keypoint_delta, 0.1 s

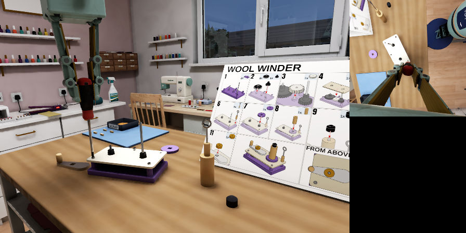R -221 51 547, 0 100 0, -79 0 -61, 31. Base. Camera 270, -1 22 98, 100 4 0

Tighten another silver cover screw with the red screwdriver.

R501500501470500486530500514 B500500500
